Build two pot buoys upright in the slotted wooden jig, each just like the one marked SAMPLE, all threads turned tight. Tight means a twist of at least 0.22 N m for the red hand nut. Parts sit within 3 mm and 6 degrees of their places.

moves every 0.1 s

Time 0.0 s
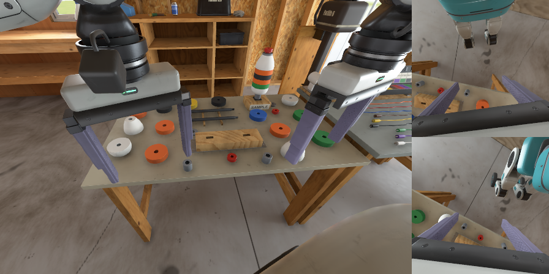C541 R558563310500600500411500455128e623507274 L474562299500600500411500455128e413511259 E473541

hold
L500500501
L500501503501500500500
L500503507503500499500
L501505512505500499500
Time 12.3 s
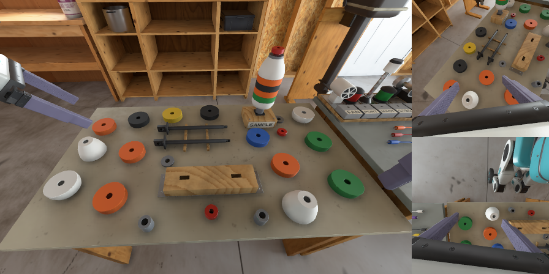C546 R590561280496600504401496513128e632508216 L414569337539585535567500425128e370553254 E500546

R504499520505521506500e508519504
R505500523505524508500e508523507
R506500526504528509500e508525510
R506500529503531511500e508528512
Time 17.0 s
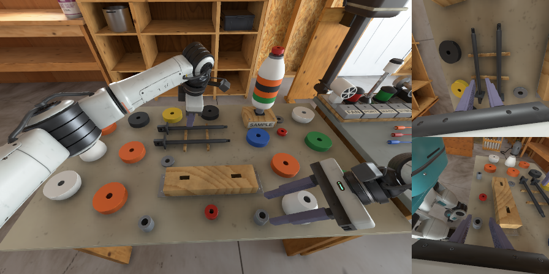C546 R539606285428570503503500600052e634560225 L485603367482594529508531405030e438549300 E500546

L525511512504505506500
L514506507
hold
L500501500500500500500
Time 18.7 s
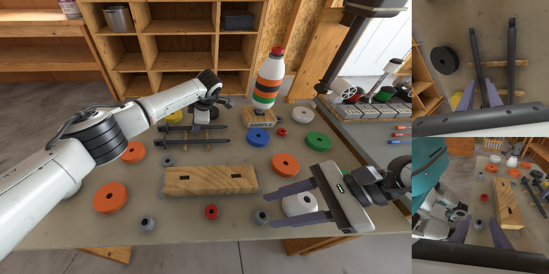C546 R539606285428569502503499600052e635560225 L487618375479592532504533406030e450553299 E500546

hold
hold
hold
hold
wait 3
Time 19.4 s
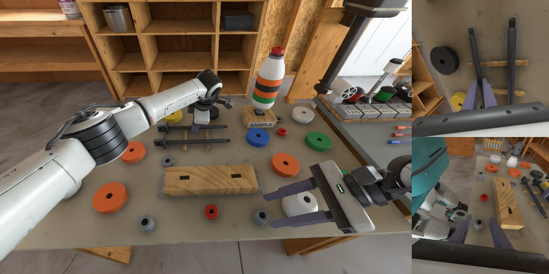C546 R539606285428569502503499600052e635560225 L487619375479592532504533406015e450553299 E500546

L500489500
L501476499
L501464500500500498500
L503458500500500496500
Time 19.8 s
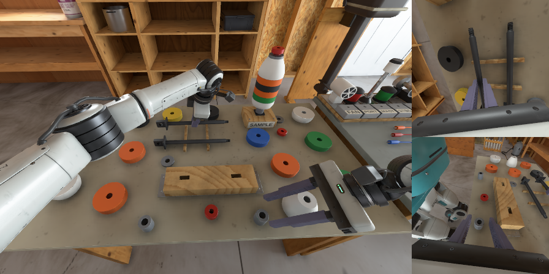C546 R539606285428569502503499600052e634560225 L487609374480593532504533406015e448549300 E500546

L507461499498501491500
L512470498497501487500
L514479499497501484500e487500500
L514484499498502483500
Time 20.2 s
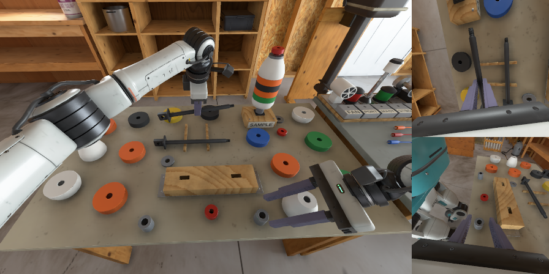C546 R539606285428569502503499600052e634560225 L492596374497596529509529405015e443545301 E500546

L514487499498501483500
L514487498498501484500
L514486496499501484500
L515485494499500483500
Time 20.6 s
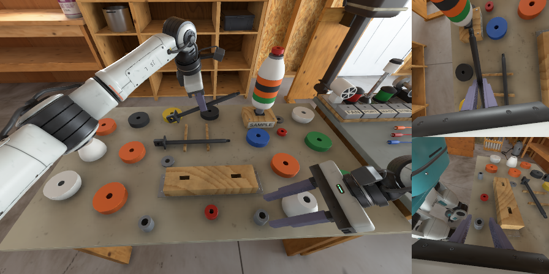C546 R539606285428569502503499600052e634560225 L498590373522594527513524404015e436548300 E500546

L514485491499500483500
L515485488499500483500
L515485483499500482500
L515484480499500482500
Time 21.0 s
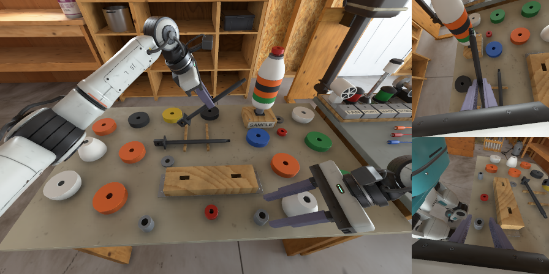C546 R539606285428569502503499600052e634560225 L505583368546585526520518404015e428554298 E500546

L514484476500499483500
L514483472500499483500
L514483468500499482500
L514483465500499482500
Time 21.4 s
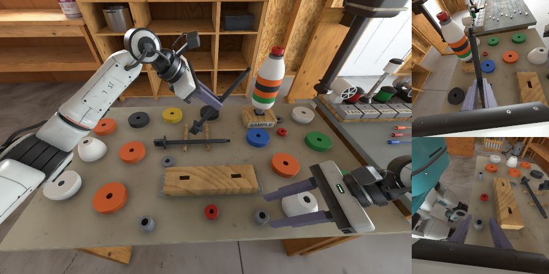C546 R539606285428569502503499600052e634560225 L511576356566570527526513404015e419565292 E500546

L515483461501499483500e485531480
L515483458501499483500e487532477
L514483456501498482500e488531475
L513482455502498482500e490531473
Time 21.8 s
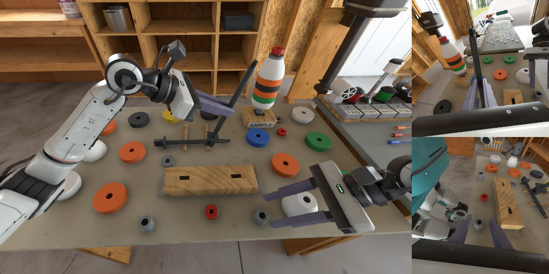C546 R539606285428569502503499600052e634560225 L517568338581550531531507405015e412579283 E500546

L514482454502498483500
L514484455502498483500
L512495460502498484500
L509508467502498487500
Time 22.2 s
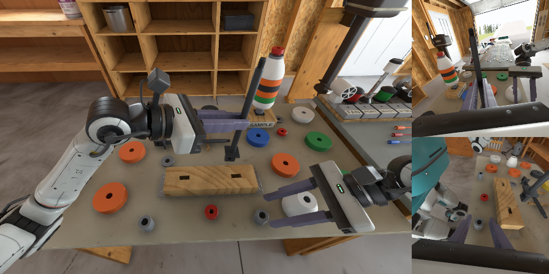C546 R539606285428569502503499600052e634560225 L523563319590527535536502407015e410592269 E500546

L505517479501499492500
L502520491
L501514498
hold
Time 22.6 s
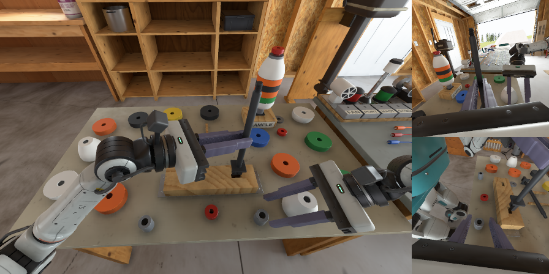C546 R539606285428569502503499600052e635560225 L524569313591520537537500407015e409599258 E500546

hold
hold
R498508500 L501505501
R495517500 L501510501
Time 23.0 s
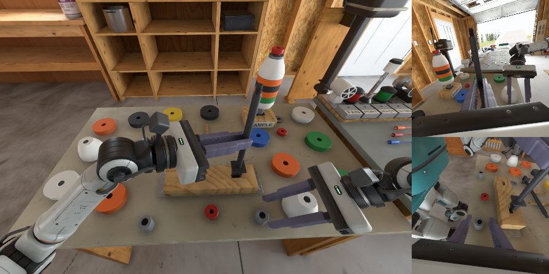C546 R538608285428569502503500600052e634561225 L524571313591520536537500407015e409599258 E500546

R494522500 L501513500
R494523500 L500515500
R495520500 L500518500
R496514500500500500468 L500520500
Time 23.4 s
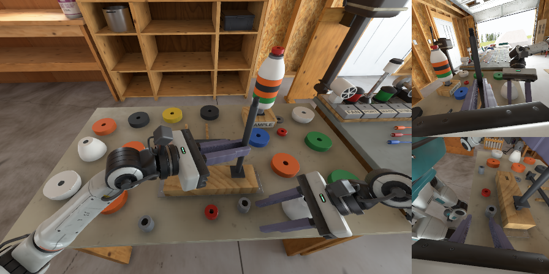C546 R536617285428569502503500600052e632567225 L525578313591520536537500407015e408600254 E500546

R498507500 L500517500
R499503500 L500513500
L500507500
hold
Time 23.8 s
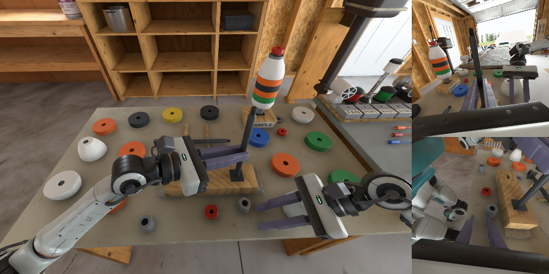C546 R536619285428569502503499600036e631569225 L525582313591520536537500407015e407601251 E500546

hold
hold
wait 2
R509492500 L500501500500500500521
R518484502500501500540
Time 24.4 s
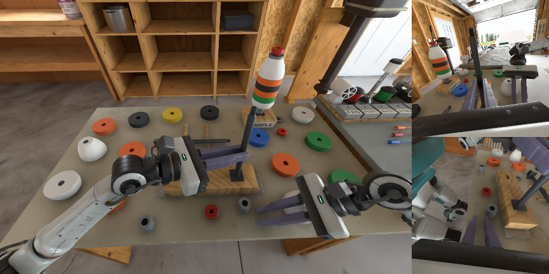C546 R537617285428569502503499600020e632567224 L525582313591520536537500407015e407601251 E500546

R525480512500503500540
R528480524499506500540
R525487538499509500540
R520495548500512500540 L498500500
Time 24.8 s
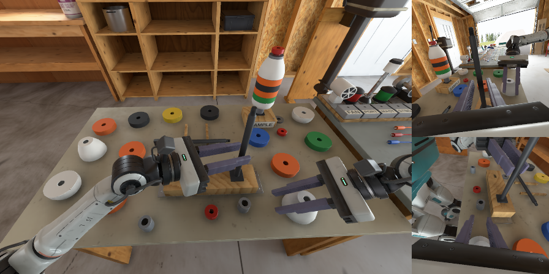C546 R548610295429570508511500599048e635559225 L525583313591520536537500407036e407601251 E500546

R518498553500513500540 L491498497
R519499554500514500540 L483497492500500500516
R519499553501514500522 L479502484499501502500
R519499553501514499500 L481511478498502505500
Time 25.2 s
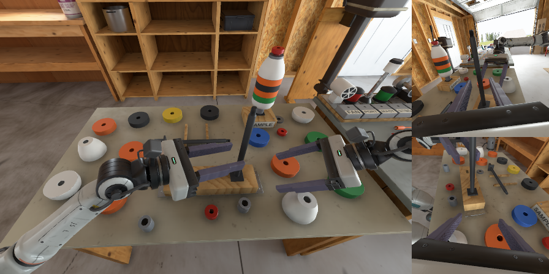C546 R556609318431569522531500595109e631567234 L518583310591521536537500407052e400599247 E500546

R519498553500514499500 L496524474497504507500
R520498553500515500500 L510535473497505509500
R522499552501516500500 L516537474497506510500
R524499551501517499500 L515535476497505509500
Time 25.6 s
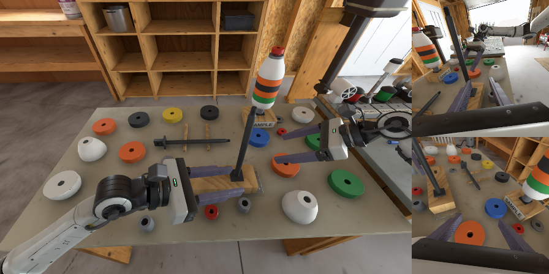C546 R565608341438569536551500586109e626573245 L520596298589534529531500405052e399600243 E500546

R526498551500518499500 L513529481497504508500
R528498549500518500500 L509521486498503506500
R529498546501519500500 L505511493499502503500
R530498542501520499500
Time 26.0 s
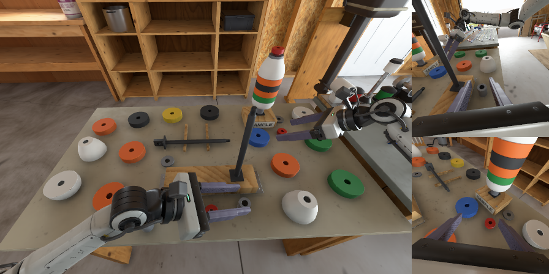C546 R576607363449570551572501570109e621574255 L524605292587542524526500404052e403602242 E500546

R530498538501519499500
R531498535501519500500
R531498532500519500500
R531498529500519499500
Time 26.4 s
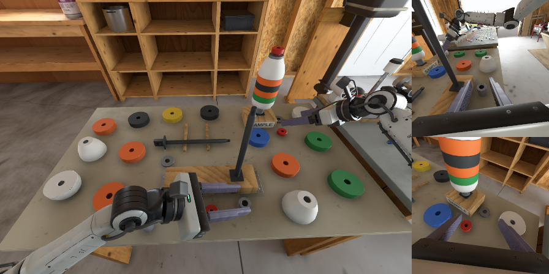C546 R589606378466570563588501547109e618573262 L524605292587543523526500403052e403602243 E500546

R531498526501520499500e491501512
R531498523501519500500
R530498521501518500500
R528498518500517499500
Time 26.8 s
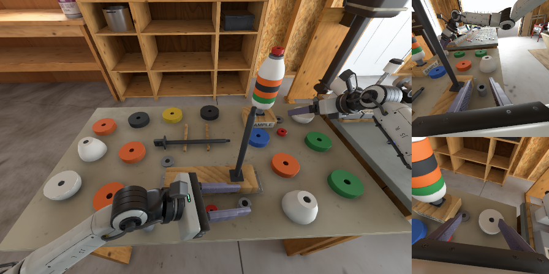C546 R603606389485569570598501521109e614572267 L524605292587542523526500403052e403602243 E500546

R523499514500515499500
R517499510500511500500
R510499506500506500500
hold
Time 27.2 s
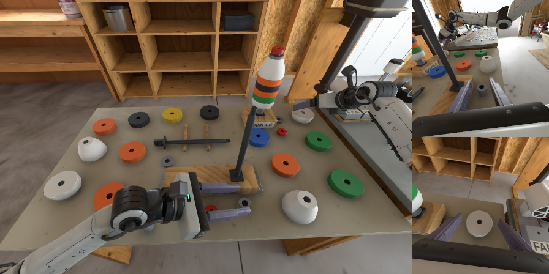C546 R611605393496570572600501504109e611571271 L524605292587542523526500403052e403602243 E500546

hold
hold
L503509500
L506517501
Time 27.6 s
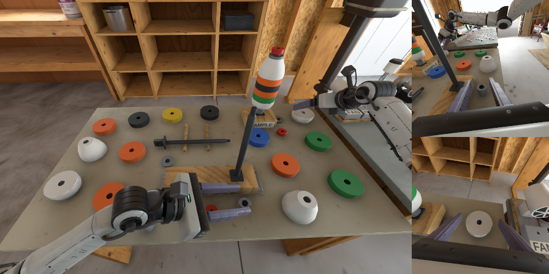C546 R611605394497570572600500504109e611571271 L525607292587542523526500403052e403602242 E500546

L507522502
L508523502
L507520501
L504515501
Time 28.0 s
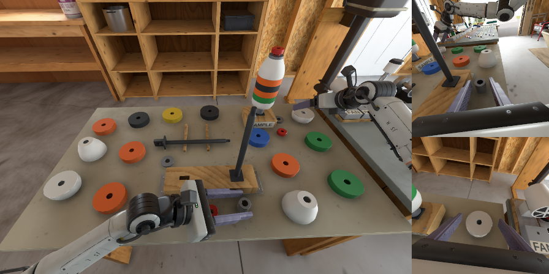C546 R611605393497570572600500504109e611571271 L528616293588542523526500403052e405604240 E500546

L502508500
hold
hold
L500500500500500501468
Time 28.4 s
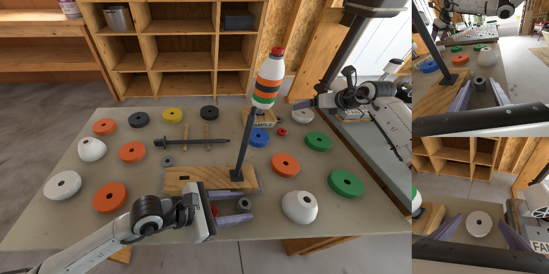C546 R611605393497570572600500504109e611571271 L528618293587542523526500403052e406604240 E500546

hold
L500500501500500500500
hold
hold
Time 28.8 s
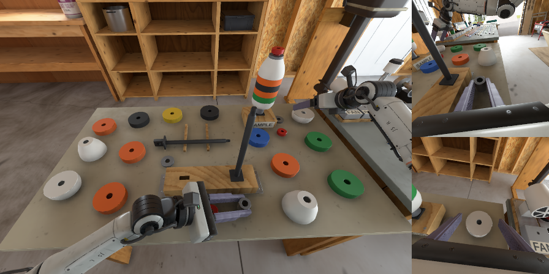C546 R611605393497570572600500504109e611571271 L528618293587543523526500403033e406604240 E500546

hold
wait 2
L500489500
L500477500
L500465500500501500500
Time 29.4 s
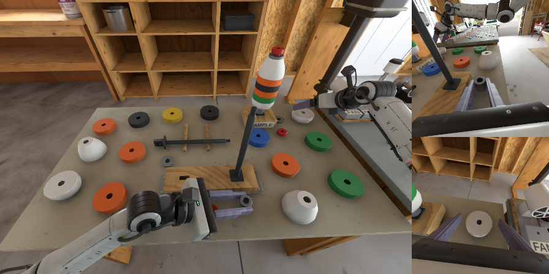C546 R611605394497570572600500504109e611571271 L528612293587543523526500403033e407604241 E500546

L500457501500503500500e502493526
L500452502500506500500
L500450503500509500500
L500449504500511499500
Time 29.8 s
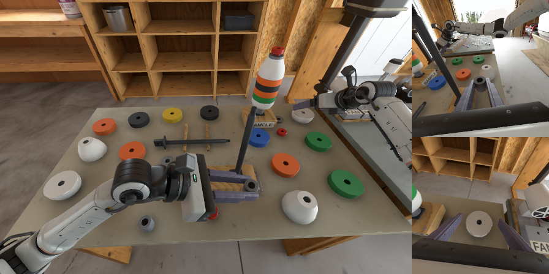C546 R611605393497570572600500504109e611571271 L528590294589543514516500401033e408599256 E500546

L500448504500511499500
L500449504500511500500
L500449504500512500500
L499449504500512499500
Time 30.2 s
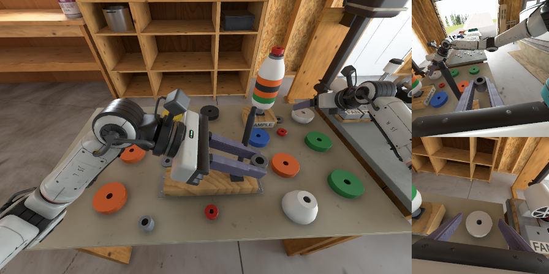C546 R611605393497570572600500504109e611571271 L528568296590543499498500400033e412588274 E500546

L499449504500512499500
L499450504500511500500
L499450505500511500500
L498455510500513500500e523468525
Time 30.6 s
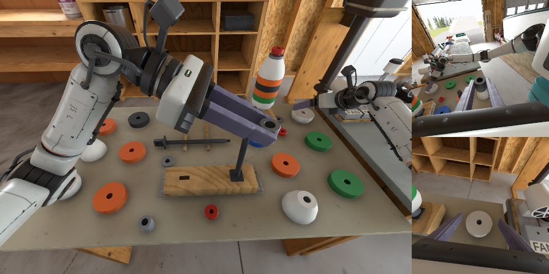C546 R611605394497570572600500504109e611571271 L527546298589543483481500402033e419573289 E500546

L497463516500515500500
L496479523500516500500
L494493528500515499500
L495502526500511499500
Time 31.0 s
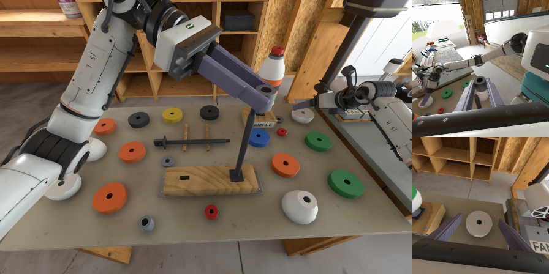C546 R611605393497570572600500504109e611571271 L525538308582542462458500409033e429562296 E500546

L496504520500508500500
L498503510
L500502504
L500501501
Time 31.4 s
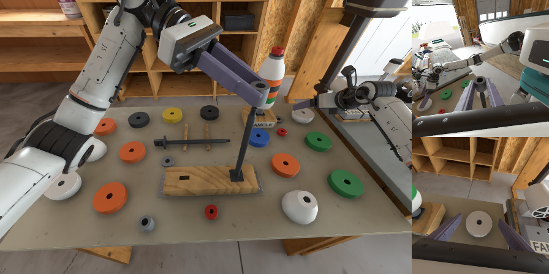C546 R611605394497570572600500504109e611571271 L524539312580543458453500412033e432558298 E500546

L500501501500500500500
L500500500
R500501500 L500501500
R500504501 L500506500
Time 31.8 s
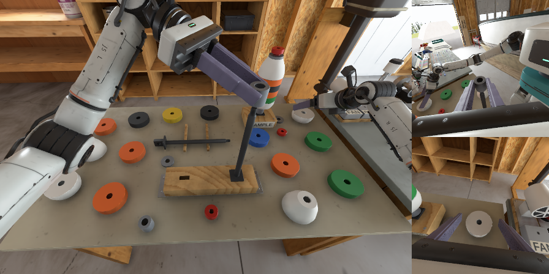C546 R611605394497570572600500504109e611571271 L524540312580543458453500412033e432558298 E500546

R500508502 L500513501
R499511503 L500517501
R499512503 L500519500
R500512503 L500522500
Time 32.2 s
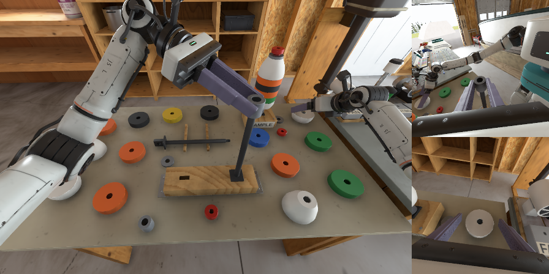C546 R610610395497570572600500504109e610572272 L524547312580543458453500412033e431563296 E500546

R500513503 L500526500
R499512503 L500534500
R499510503 L500541500
R500507502 L500545500
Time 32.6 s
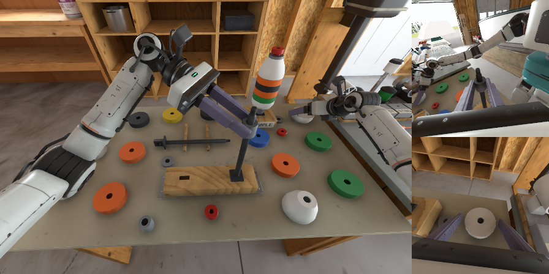C546 R610615396497570572600500504109e608573273 L524563312580542458453500412033e429571292 E500546

R500506502500500500468 L499547500e498525486
R500504501 L500547500
R500502501 L500547500
L500547500
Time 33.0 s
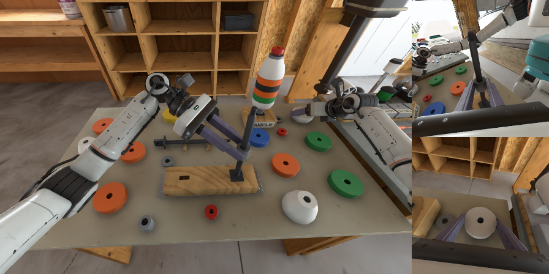C546 R610616397497570572600500504089e607573273 L524584312580542458453500412033e428581286 E500546

L500546500
L500543500
L500539500
L500530500
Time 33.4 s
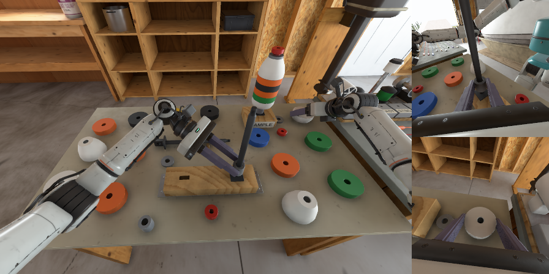C546 R610616397497570572600500504089e607573273 L524602312580542457453500412033e428587281 E500546

L500520500500500500522
L500510500
L500503500
hold
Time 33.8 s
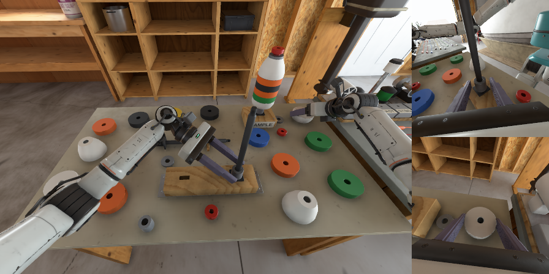C546 R610616397497570572600500504089e607573273 L524606312580542457453500412055e428588280 E500546

hold
hold
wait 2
R500489499 L491495505
R499476499 L481491510500500501476
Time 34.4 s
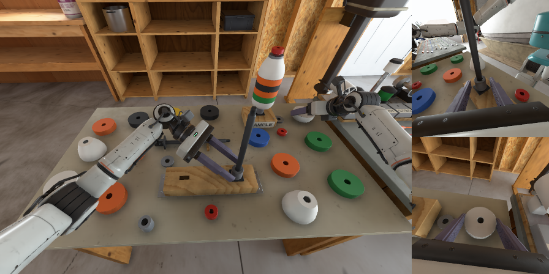C546 R610613396497570572600500504089e608573273 L522604314580543458453500412055e427588280 E500546

R494462496501498500500 L472489514502498503500
R488457490500495500500 L466491517504497505500
R480458482500491500500 L463494517506495508500
R472463476500488500500 L463499516507494510500
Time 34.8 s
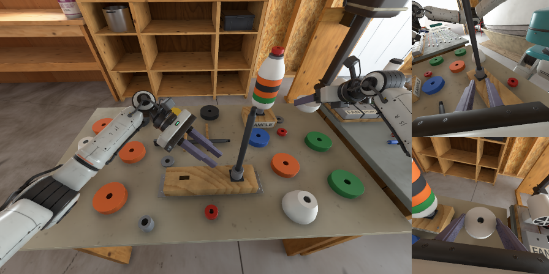C546 R604596391491569571599500513089e613569271 L507601321578553466459502409031e418583281 E500546

R467467472500486500500 L464502516508494512500e477491497
R465469470499485500500 L465503516509493513500
R465469469499484501500 L468503515508492513500
R465468469500484501500 L471503515508492513500
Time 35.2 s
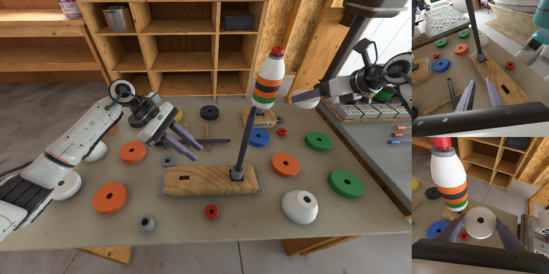C546 R589582378475570567594500535089e619566265 L492602327569570482468506405031e408579280 E500546

R465469470500485501500 L477503516508492514500
R465469470500485500500e503494499 L482503516507492514500
R465469469500485500500 L486503516506492514500
R465469469499485501500 L489503516506491514500
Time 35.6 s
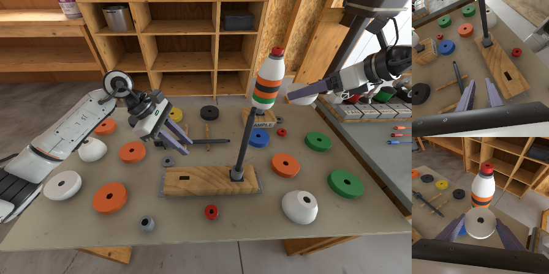C546 R574568364462570561584499554089e621563264 L484604335554584497478511403031e404574281 E500546

R466468469499485501500 L494502516506491514500
R466468469500484500500 L497501516505491514500
R466468468500484500500 L500501516505491515500
R465468468500485501500 L502502516505491515500
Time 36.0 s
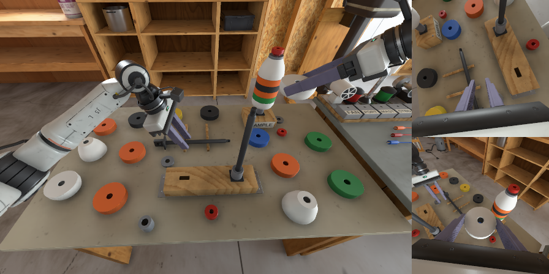C546 R561556352450570552572499570089e621559267 L483604341536593509488514402031e408569287 E500546

R466469469500485501500 L505501516505491514500
R466469469500485500500 L506500515504490514500
R466469468500485500500 L508500514504490514500
R466471467500485500500 L509500513503491513500
